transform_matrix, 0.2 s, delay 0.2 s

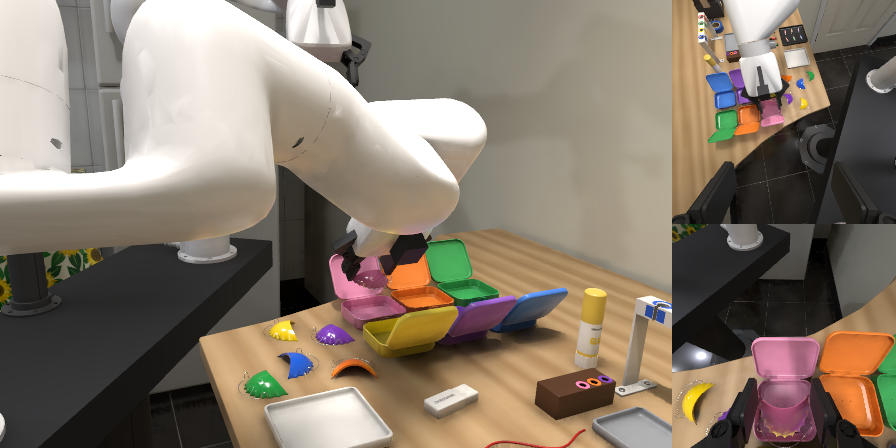R 462 9 86, -38 52 -76, 81 59 0, 53. L 358 136 331, 20 -49 -85, -92 -38 0, 89. Camera 562 -723 338, -20 95 -26, 98 21 1
right matrix: -0.448 0.810 -0.380 0.462 0.616 0.587 0.525 0.009 0.648 0.001 -0.762 0.086; gripper: 0.053
left matrix: 0.328 -0.923 0.201 0.358 -0.780 -0.385 -0.493 0.136 0.533 0.005 -0.846 0.331; gripper: 0.089

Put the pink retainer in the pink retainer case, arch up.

right matrix: -0.446 0.812 -0.377 0.461 0.619 0.584 0.525 0.011 0.647 0.001 -0.763 0.071; gripper: 0.050
left matrix: 0.328 -0.923 0.201 0.358 -0.780 -0.384 -0.493 0.136 0.533 0.005 -0.846 0.330
